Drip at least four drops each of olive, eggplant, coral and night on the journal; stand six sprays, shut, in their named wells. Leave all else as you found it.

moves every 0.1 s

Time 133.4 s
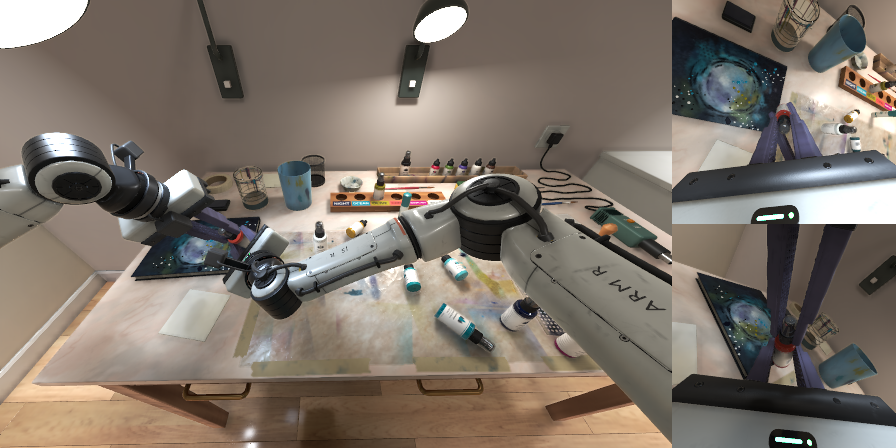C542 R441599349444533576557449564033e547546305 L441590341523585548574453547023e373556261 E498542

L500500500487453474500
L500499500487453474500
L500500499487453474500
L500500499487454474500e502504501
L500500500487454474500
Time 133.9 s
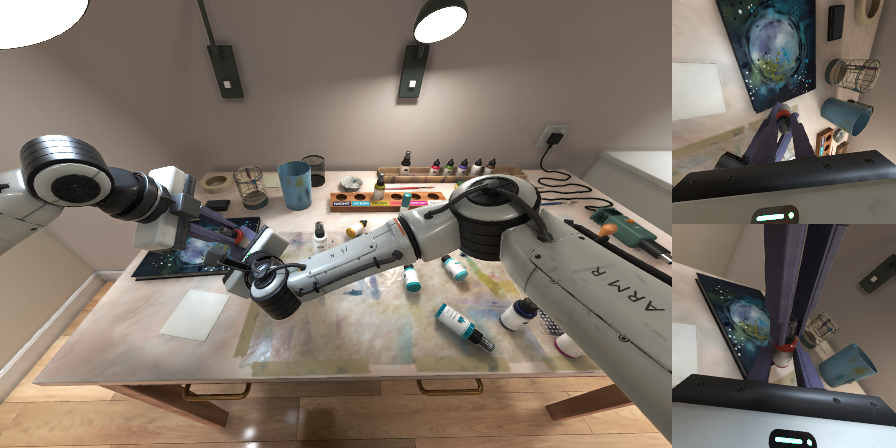C542 R441599349444534576557449564033e547546305 L441590341523584549483454587023e374559260 E498542

L500499500486454474500
L500500500486454474500
L500500500487453474500
L500499499487453474500
L500499500487454474500
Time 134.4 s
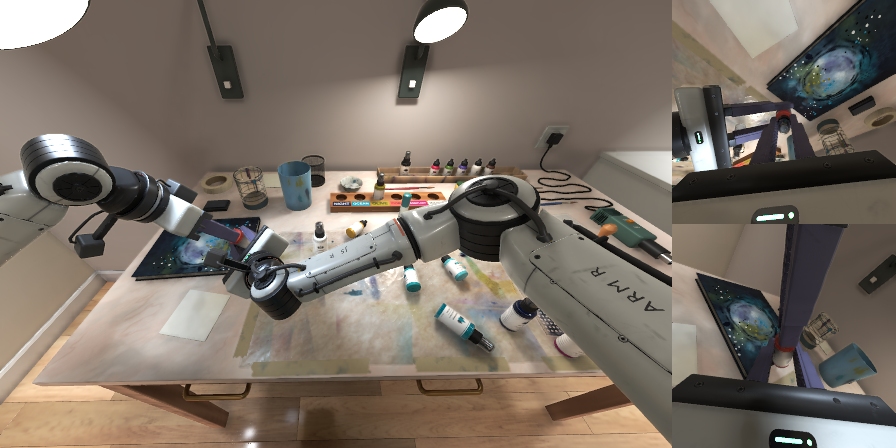C542 R441599349444533576557449564033e547546305 L441590341522585548409501541023e376564261 E498542

L500499500487454474500e503505502
L500499500487454474500
L500499500488454474500
L500500500488453473500
L500500500488453473500
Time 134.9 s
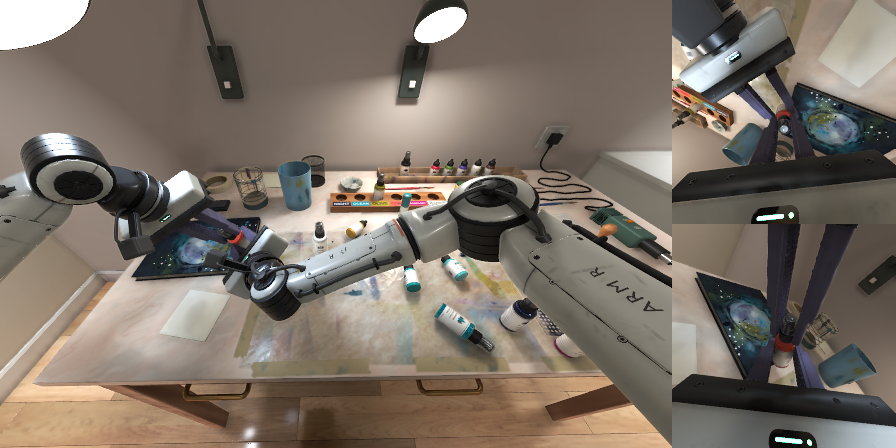C542 R441599348444533576557449564033e547547305 L441590341522585548424546453023e378568262 E498542

L500499500488454474500
L500499500488454474500
L500499500488453474500
L500500500488453474500
L500500500491464479500
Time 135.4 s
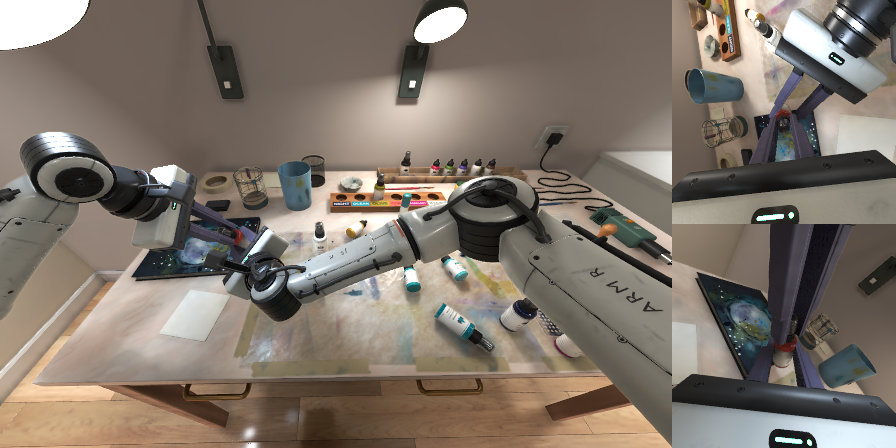C542 R441599348444533576557449564033e547547305 L441590341522585547512546412023e383575264 E498542

L500500500496483490500
R500499500500500500500
hold
hold
R500500500 L499500500500500500510
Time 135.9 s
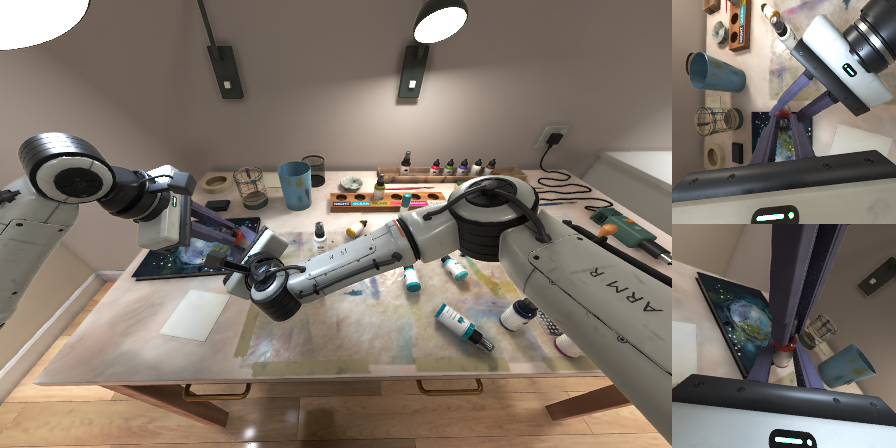C542 R441599348444533576557448564033e547547305 L441590341523585547522543412023e384576264 E498542

L499500500500500500509
hold
hold
L501500500502507504500
L501500500507525514500
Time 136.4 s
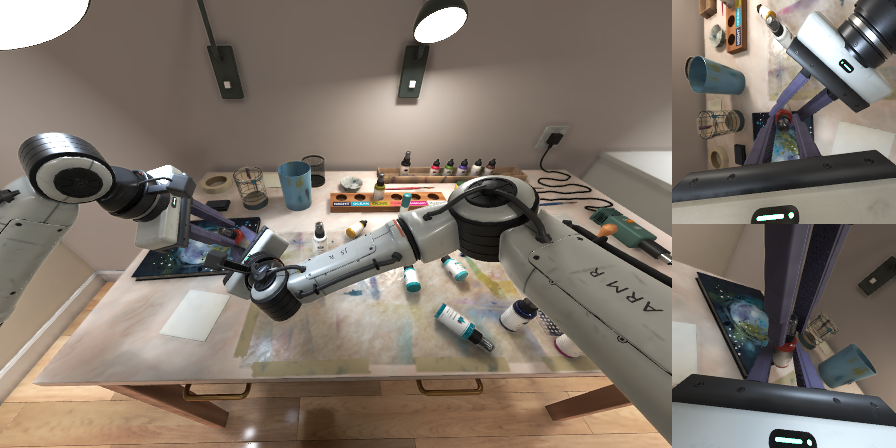C542 R441599348444533576557448564033e547547305 L441590341523585547511546412032e384576264 E498542

L500500500511540523500
L500500500512546526500
L500499500512547526500
L500500500512547526500
L500500500513546526500
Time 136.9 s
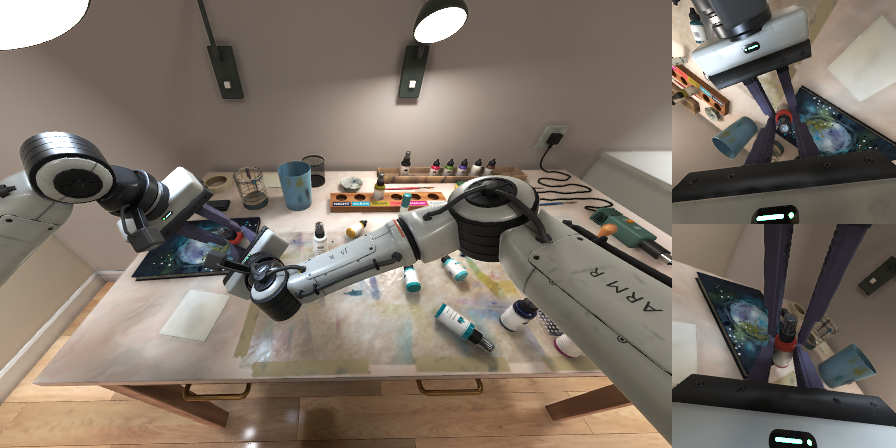C542 R441599348444533576557448564033e547547305 L441590341522585548418542463032e379568263 E498542

L500500500512546526500
L500500500512547526500
L500500500512547526500
L500499500512546526500
L500500500512546526500
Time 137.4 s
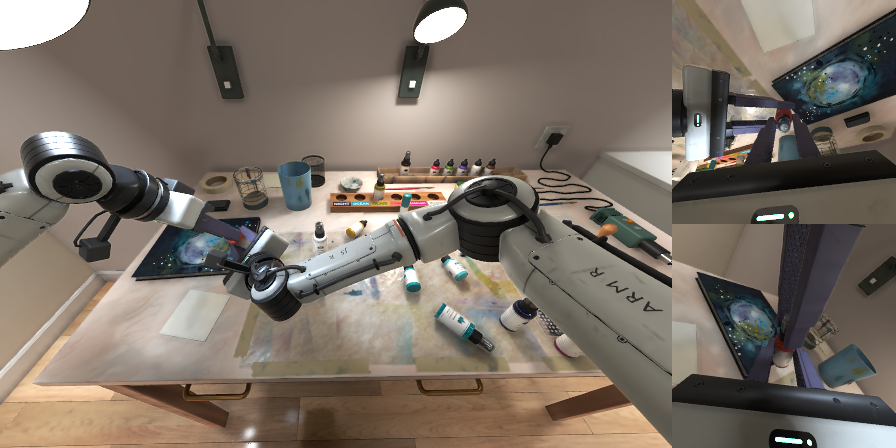C542 R441599348444533576557448564033e547547305 L441590341522585548409500542032e377564262 E498542

L500500500512547526500
L500500500512547526500
L500500500512546526500
L500500500513546526500
L500499500513547526500
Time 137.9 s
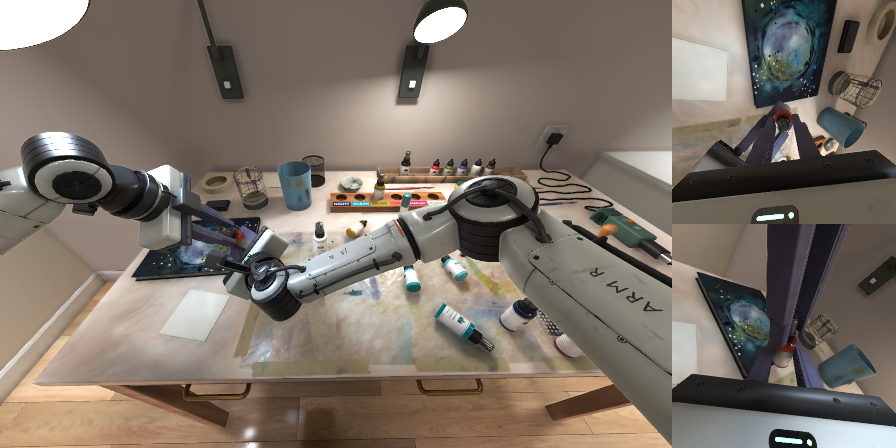C542 R441599348444533576557448564033e547547305 L441590341522585548485455588032e375560261 E498542

L500500499512547526500
L500500500512546526500
L500500500512546526500
L500500500512547526500
L500500500512547526500
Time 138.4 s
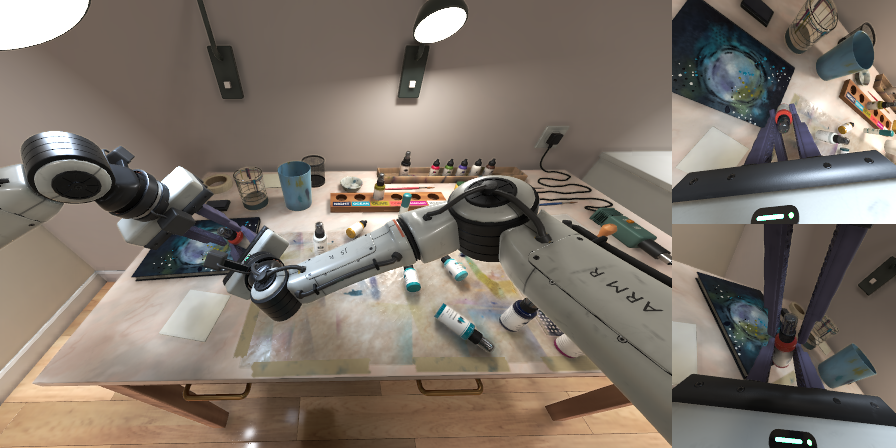C542 R441599348444533576557448564033e547547305 L441590341522585547575454547032e374557261 E498542

L500500500513547526500
L500500500513546526500
L500500500510539522500
L500499500505521511500
L500500500502506503500
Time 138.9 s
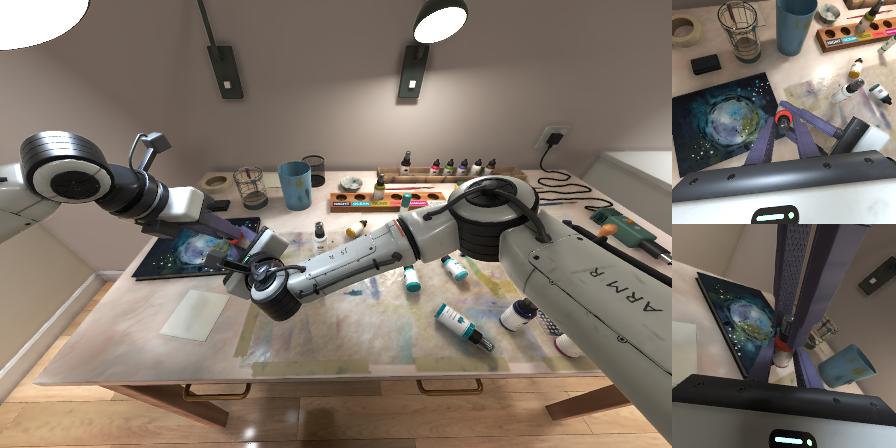C542 R441599348444533576557448564033e547547305 L441590341522585548597483485032e373555260 E498542

hold
L500500500500500500494
L500500500
hold
hold
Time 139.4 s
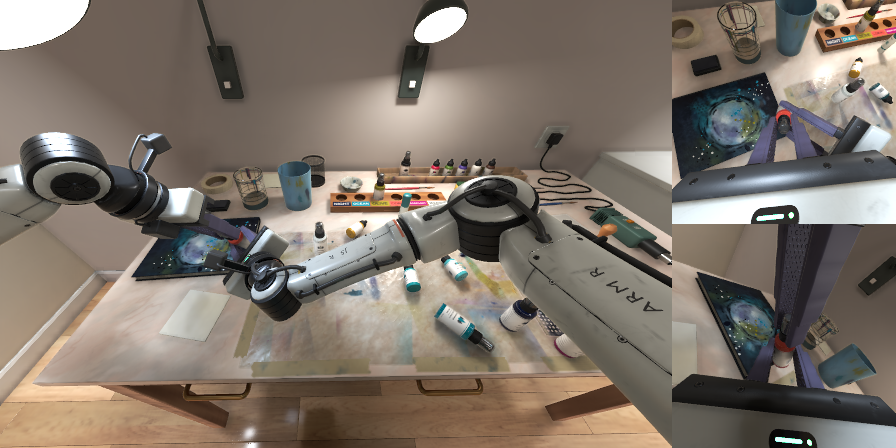C542 R441599348444533576557448564033e547547305 L441590341522585548597483484026e373555260 E498542

L500500500500500500494
hold
L500500500500500500494
hold
L500500500498492496500
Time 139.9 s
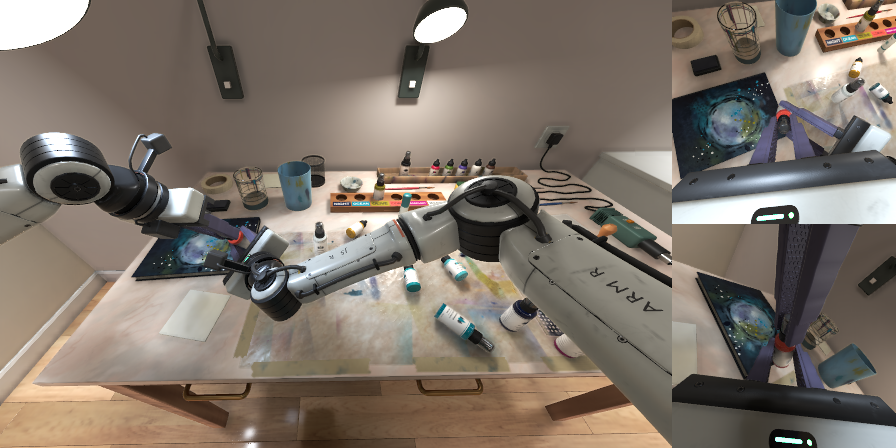C542 R441599348444533576557448564033e547547305 L441590341522585548597482486023e373555260 E498542

L500500500493474486500e500499501
L500500500489460477500
L500499500488455474500
L500500500488454474500
L501500500488453474500
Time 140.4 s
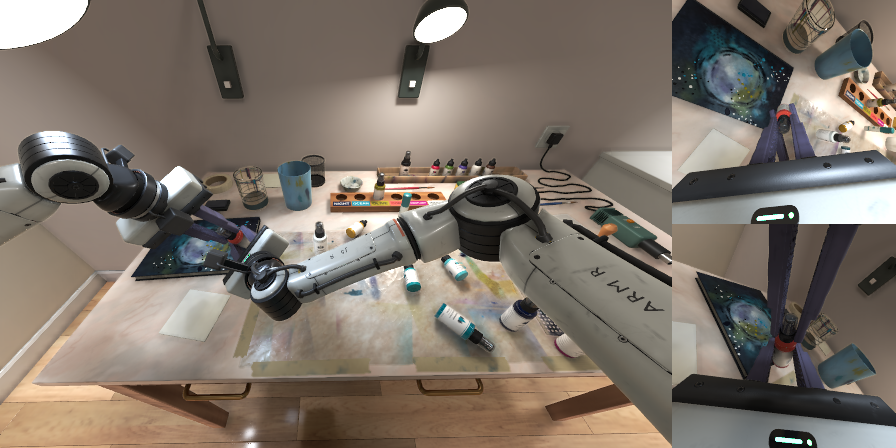C542 R441599349444533576557448564033e547546305 L441589341523585548563450559023e373556260 E498542

R500500500 L500500500487453474500
L500500500488454474500
L500500500488453474500
L500500500488453474500
L500500500488454474500
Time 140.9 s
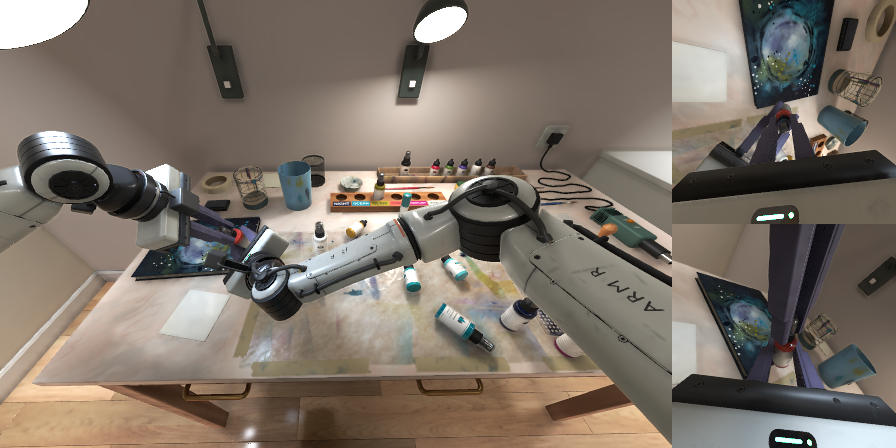C542 R441599349444533576557448564033e547547305 L441589341523585548468460586023e374560261 E498542

L500500500488454474500
L500499500487453474500
L500499500487453474500
L500500500488453474500e504506502
R500500500500500499500 L500500500488453474500
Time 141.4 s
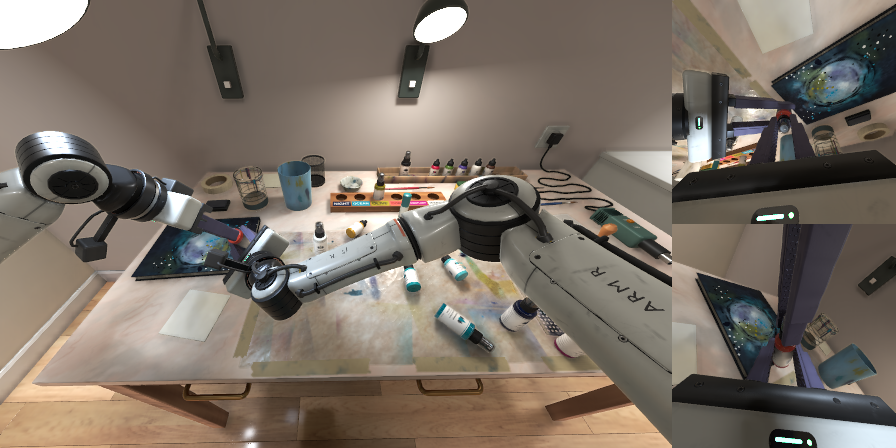C542 R441599349444533576557449564033e547547305 L441589341523585548404510527023e376563261 E498542

L500500500487454474500
L500500500487454474500
L500500500487453475500
R500500500 L500500500487453475500e505506504
L500500500487453474500
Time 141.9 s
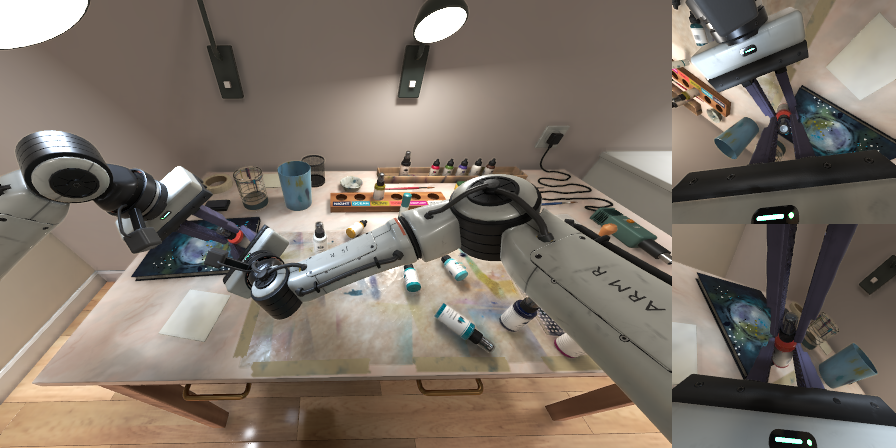C542 R441599349444534576557449565033e547546305 L441589341523585548436550442023e379568263 E498542

L499500500488454474500
L500500500488454474500
L500500500487453474500
L500499499489461478500
L499497498494479489500
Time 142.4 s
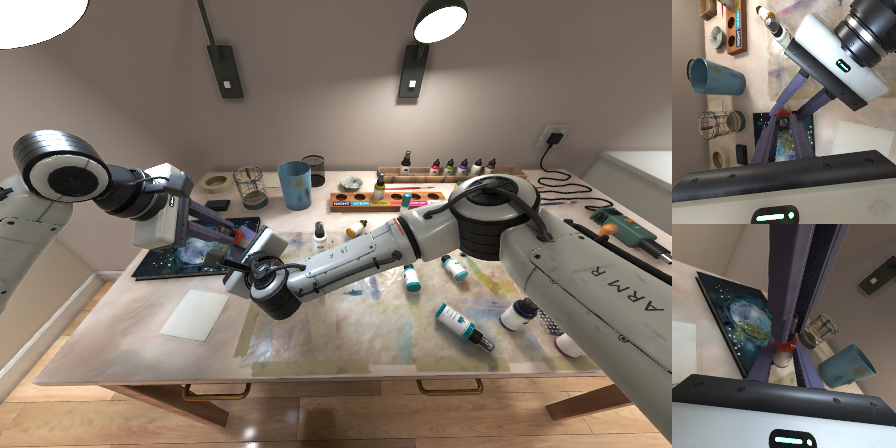C542 R441599349444533576557448564033e547546305 L441589340523585548520544412023e382574264 E498542

L499496498
L499497499
hold
hold
hold
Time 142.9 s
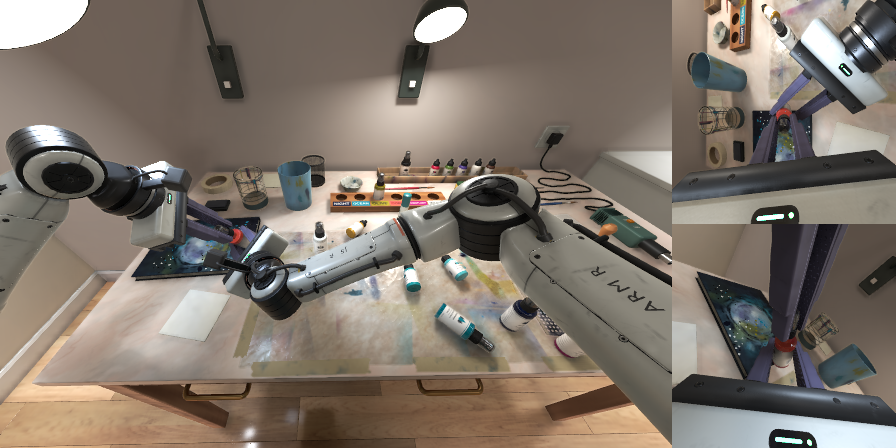C542 R441599349444533576557448564033e547546305 L440588340522585547521543412023e383574264 E498542

L498490494
L495479488
L492470483
L491467481e485475496
L491473485e484473494
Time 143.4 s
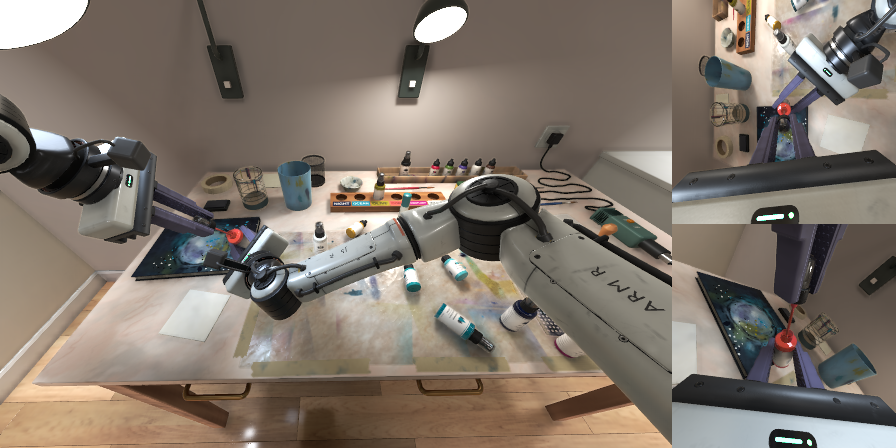C542 R441599348444533576557448564033e547546305 L437574332522585548521544413023e379567264 E498542

L490484493500499501500e488481493
L477495504500497504500e489483491
L462502511500495508500
L452508515501494510500
L447513518501494511500
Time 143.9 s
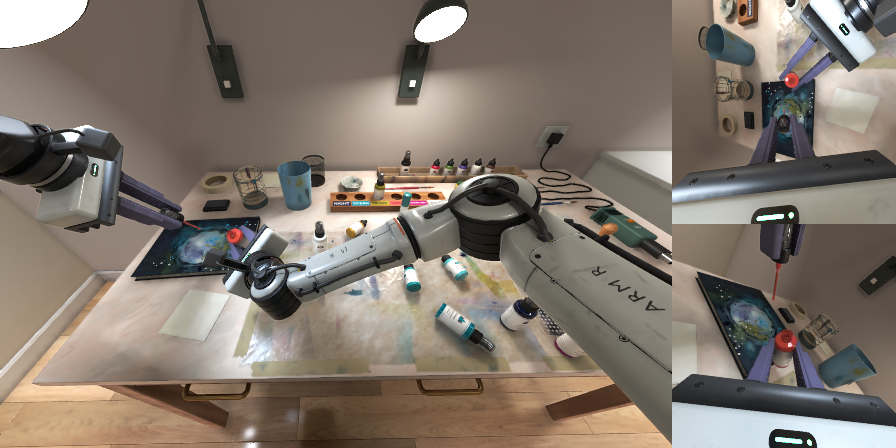C542 R441598349444533576557448564033e547546305 L419574336508587549522547415023e373558258 E498542

L446516519501493512500
L446516518501493512500
L448515517501493512500
L453513515501494511500
L468509511501496507500
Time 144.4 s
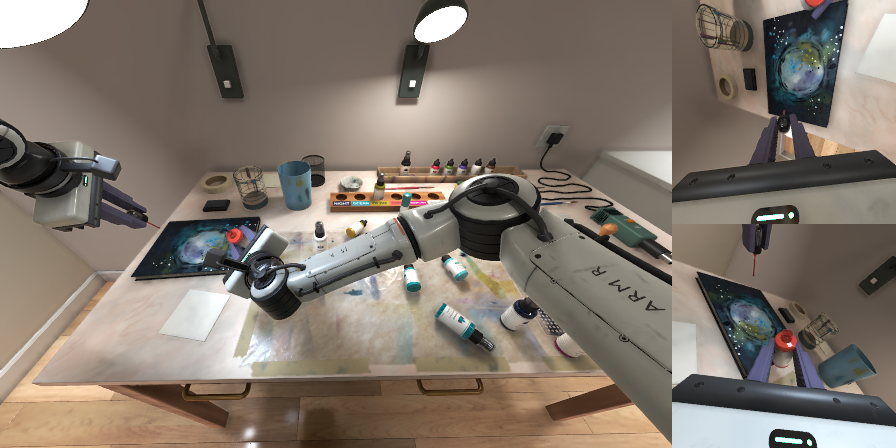C542 R441598349444533576557448564033e547546305 L391582345484585550522552417023e370558253 E498542

L484504506501498504500
L495502503
hold
L502500501
hold
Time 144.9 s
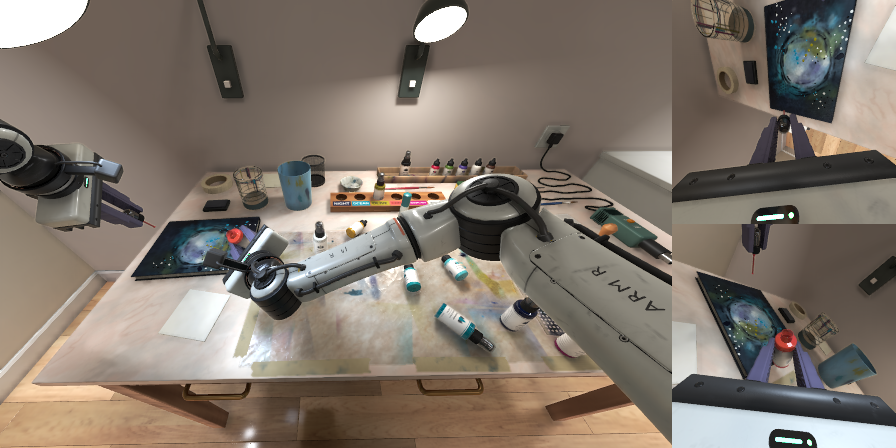C542 R441598349444533576557448564033e547546305 L389583347482585550522553418023e370558253 E498542

L502500501
hold
L501500501
L501499501
L501500501
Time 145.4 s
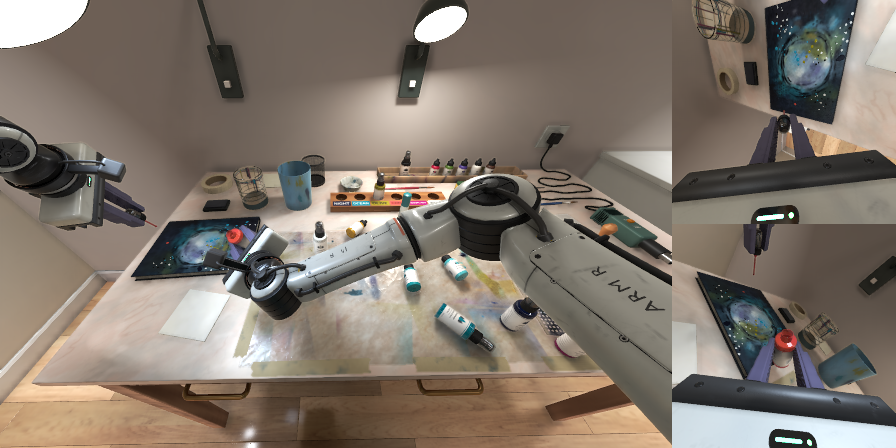C542 R441598349444533576557448564033e547546305 L390583347482585550522553418023e370558254 E498542

L501500501
L501500501
L502500501
hold
hold
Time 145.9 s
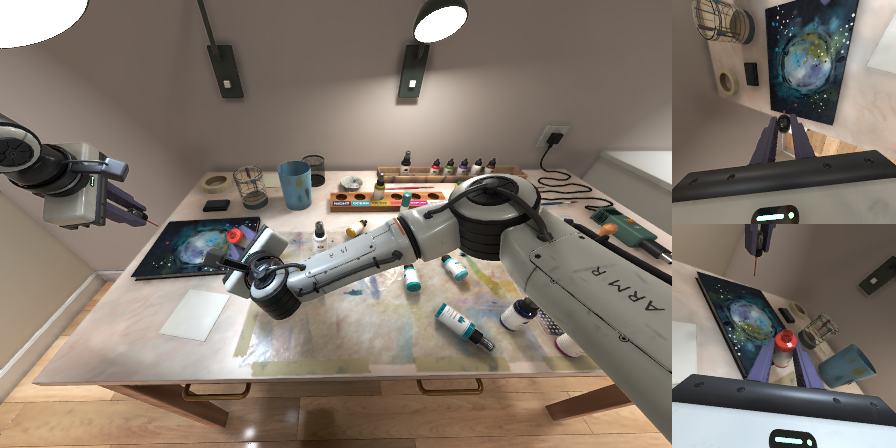C542 R441598349444533576557448564033e547546305 L390583348482585550522553418023e371559254 E498542

L501499501
L502499501
L502500501
hold
L501500501
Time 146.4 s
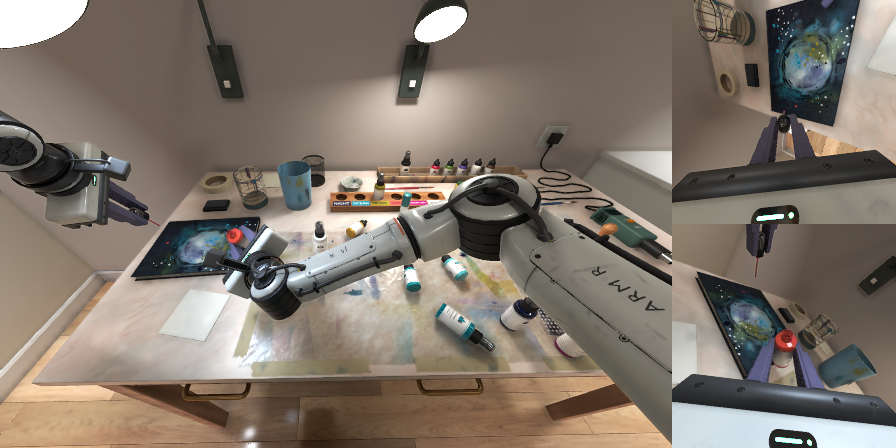C542 R441598349444533576557448564033e547546305 L391583348482585550522553418023e371559255 E498542

L501500501
L501500501
L501500501
hold
L501500501
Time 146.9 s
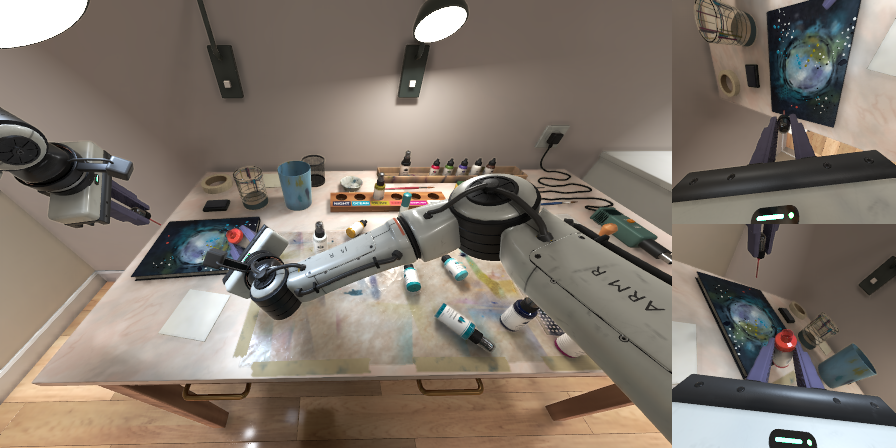C542 R441598349444533576557448564033e547546305 L392583349482585550522553418023e372559256 E498542

L502500501
hold
L501500501
L501500501
L501500501
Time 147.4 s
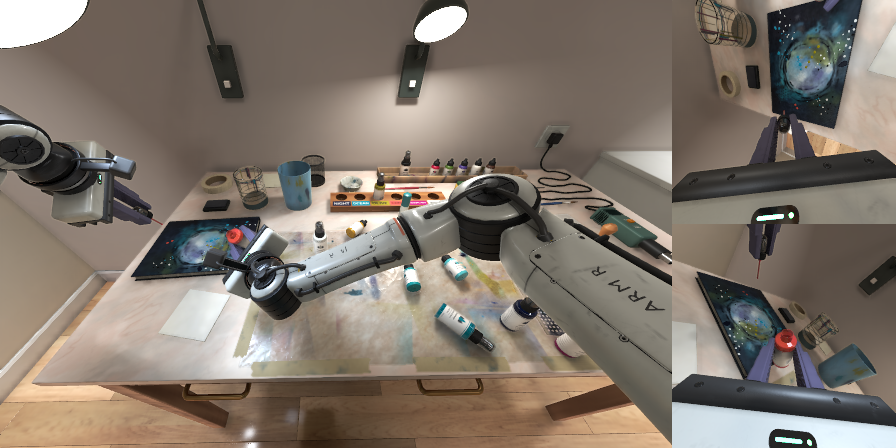C542 R441598349444533576557448564033e547546305 L392583349482585550522553418023e372559257 E498542

hold
L501500500
L502500501
hold
L501500501
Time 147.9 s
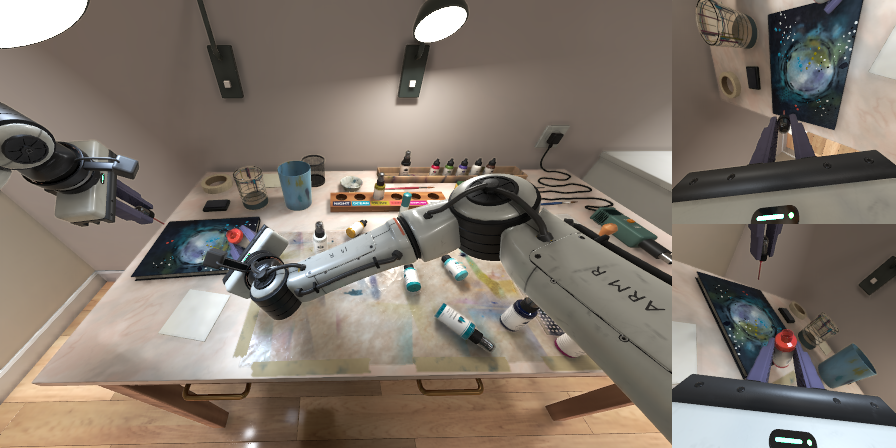C542 R441598349444533576557448564033e547546305 L393583350482585550522553418023e372560257 E498542

hold
L501500501
hold
L502500501
hold
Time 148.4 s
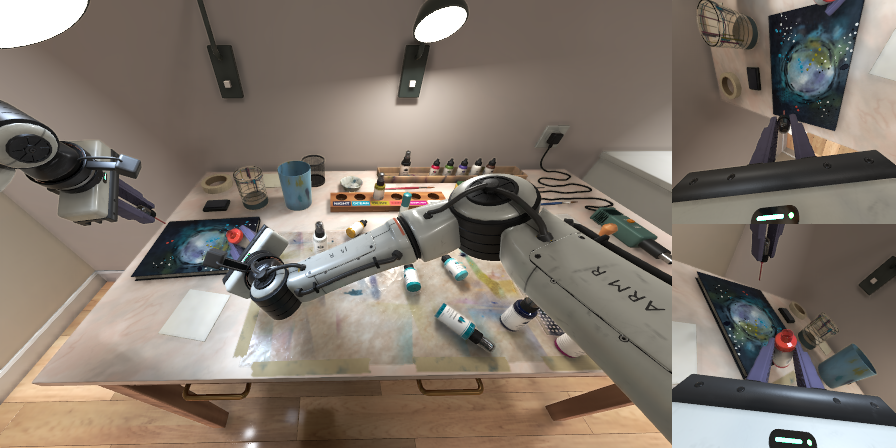C542 R441598349444533576557448564033e547546305 L394583350482585550522553418023e373560258 E498542

hold
L501500500
L501500501
L501500501
L501500501
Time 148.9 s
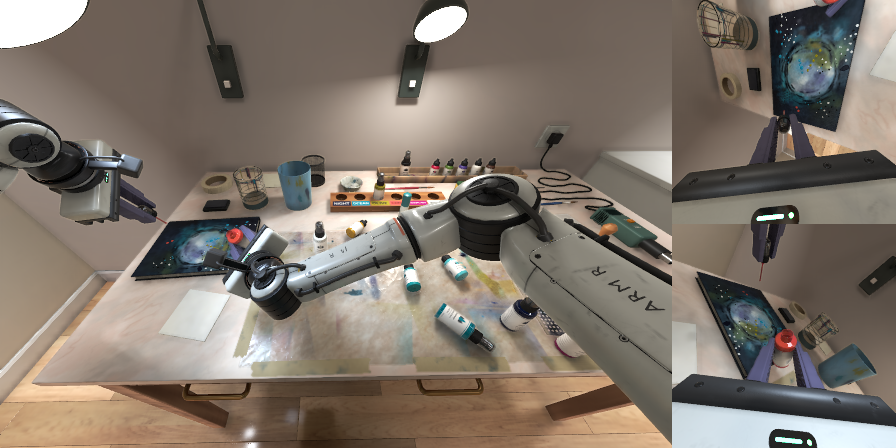C542 R441598349444533576557448564033e547546305 L394583351482585550522553418023e373560259 E498542

hold
hold
hold
hold
L501500499
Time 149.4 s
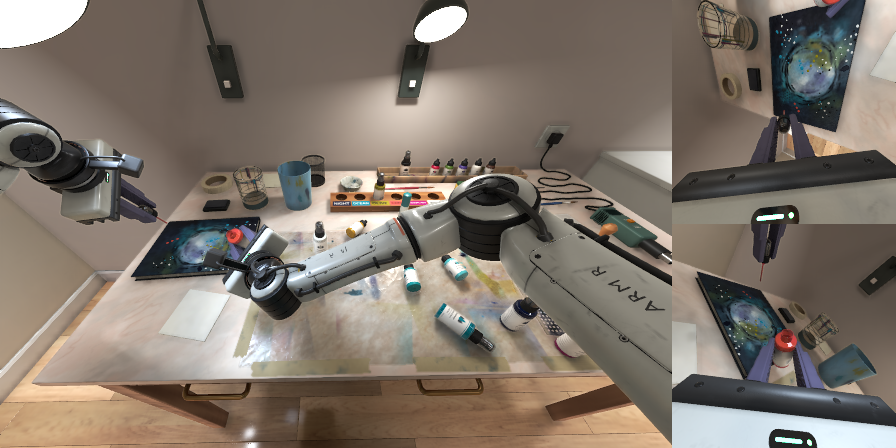C542 R441598349444533576557448564033e547546305 L394583351482585550522553418023e373560259 E498542

hold
L501500500
L501500501
hold
L501499501
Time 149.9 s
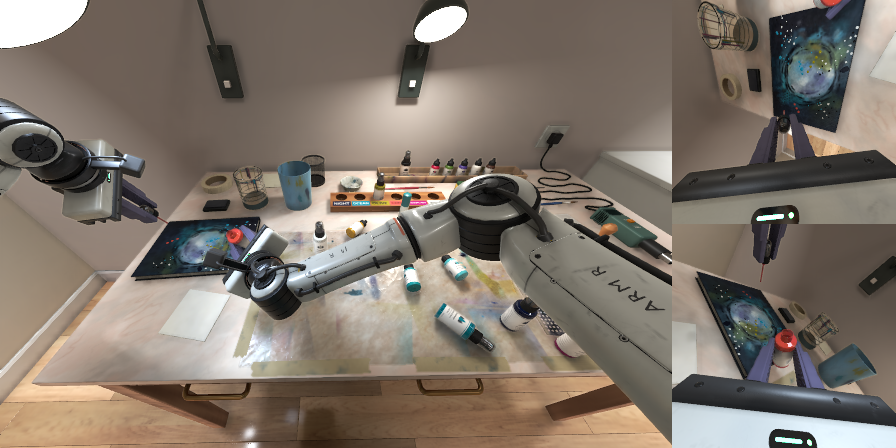C542 R441598349444533576557448564033e547546305 L395583351482585550522553418023e374560259 E498542

hold
L501500500
hold
L501500501
hold
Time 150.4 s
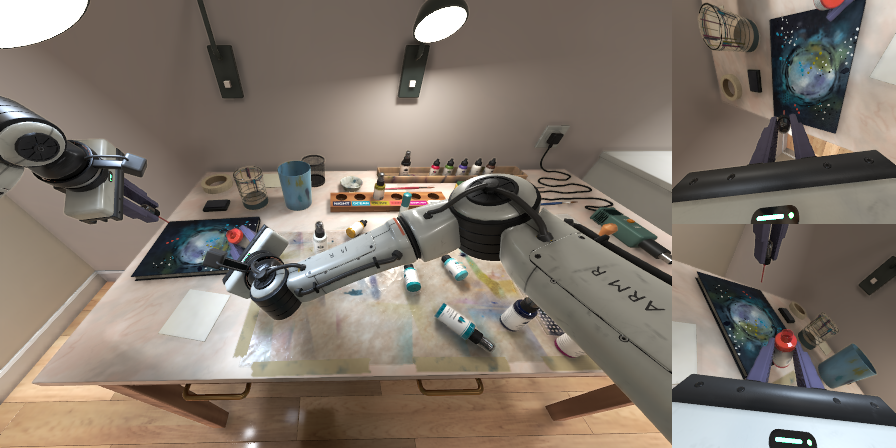C542 R441598349444533576557448564033e547546305 L395583351482585550522553418023e374560260 E498542

L501500501
hold
hold
L501500501
hold
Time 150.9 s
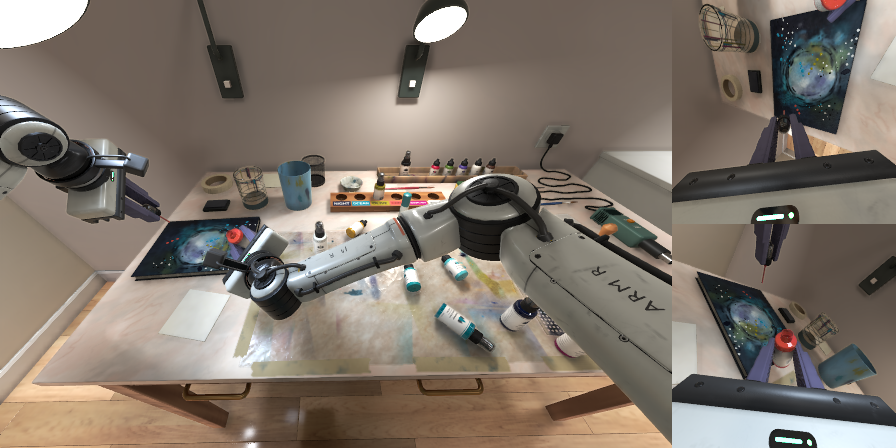C542 R441598349444533576557448564033e547546305 L396583352482585550522553418023e374560260 E498542

hold
L501499500
L501499501
L501500501
hold
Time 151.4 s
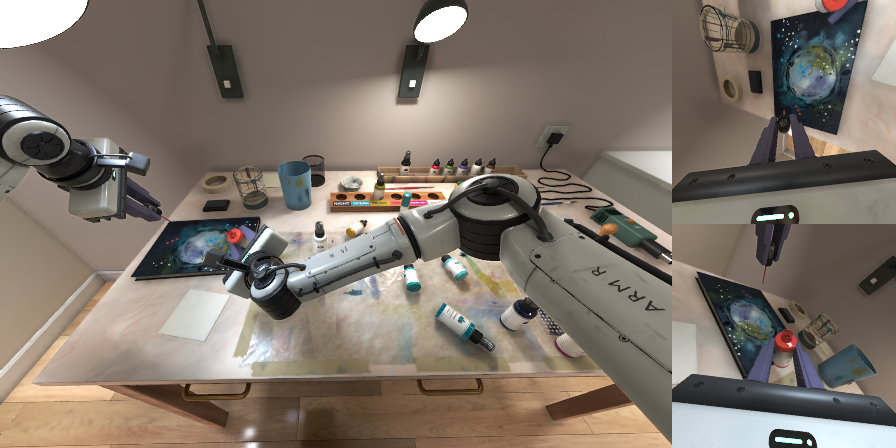C542 R441598349444533576557448564033e547546305 L396583352482585550522553418023e375560261 E498542

L501500500
hold
L501500501
hold
hold
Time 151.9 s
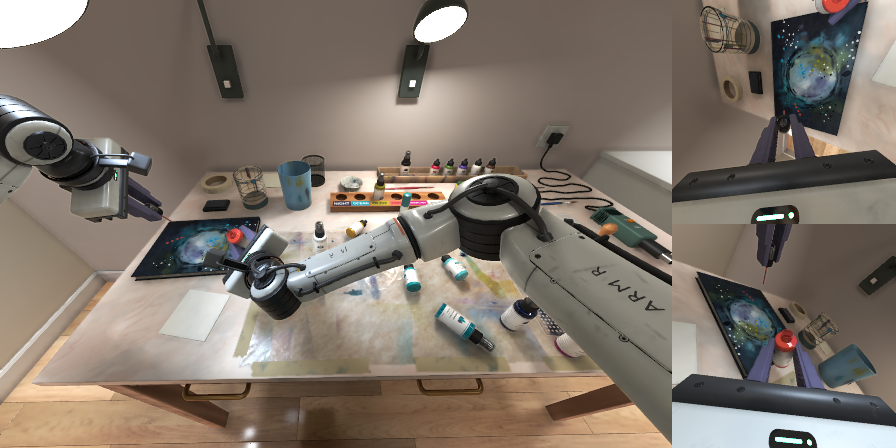C542 R441598349444533576557448564033e547546305 L396583352482585550522553418023e375561261 E498542

L501500500
hold
hold
hold
L501500501
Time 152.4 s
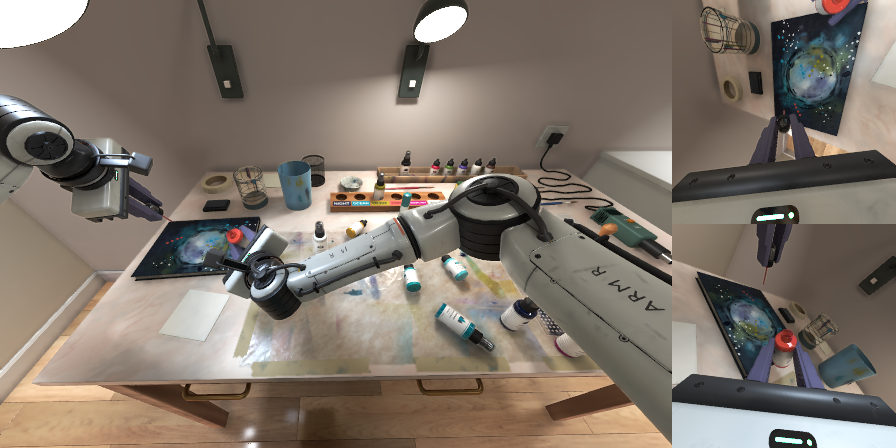C542 R441598349444533576557448564033e547546305 L397583352482585550522553418023e375561261 E498542

hold
hold
hold
hold
L501500501
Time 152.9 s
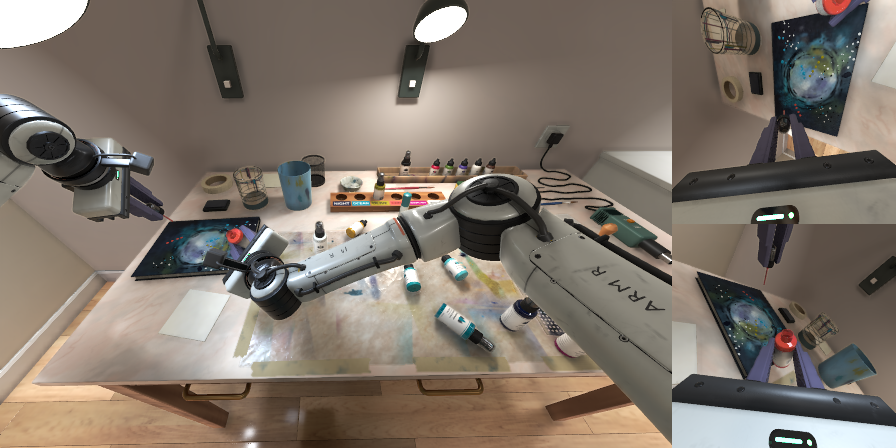C542 R441598349444533576557448564033e547546305 L397583352482585550522553418023e375561262 E498542

hold
hold
hold
L501500500
hold
